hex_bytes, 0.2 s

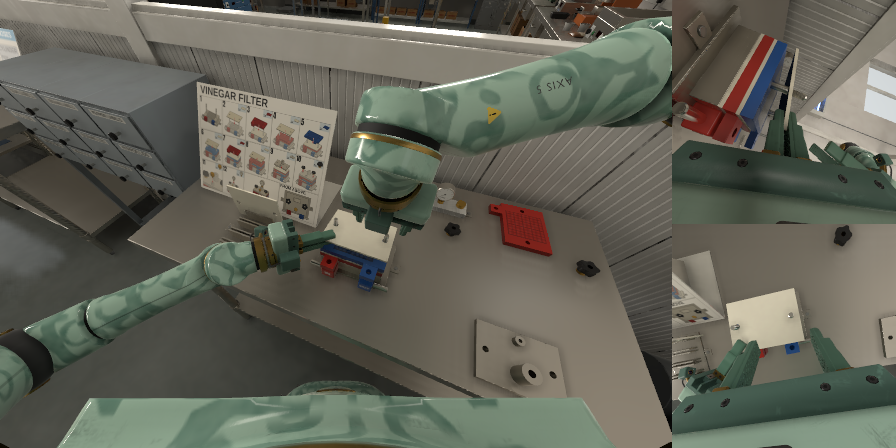R 79 302 240, 13 94 32, 93 0 -37, 66. L -15 402 277, 92 13 37, 8 -98 16, 4. Base. Head 0 52. Camera 510, 0 79 61, 100 0 0

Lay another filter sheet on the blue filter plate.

80080080080080080065780F7B880E8138007D9D48800800800800800
